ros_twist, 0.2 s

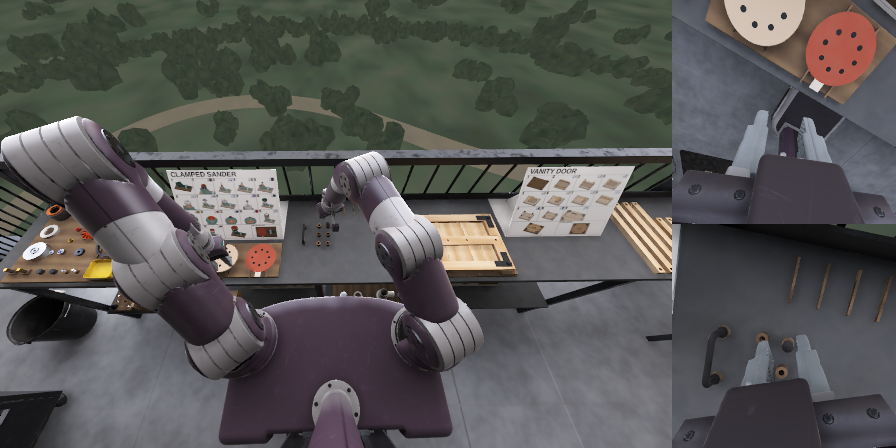R 549 23 95, 33 13 -94, 37 -93 0, 27. L 298 359 191, -1 0 -100, 34 -94 0, 34. Base. Camera 12 0 870, 53 -2 -85, -3 -100 0

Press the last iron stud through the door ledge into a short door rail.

right_twist: {linear: {x: -0.001, y: 0.000, z: -0.064}, angular: {x: 0.00, y: 0.00, z: 0.00}}
right_gripper: {position: 0.027}
left_twist: {linear: {x: 0.000, y: 0.000, z: 0.000}, angular: {x: 0.00, y: 0.00, z: 0.00}}
left_gripper: {position: 0.034}
cmd_vel: {linear: {x: 0.000, y: 0.000}, angular: {z: 0.00}}
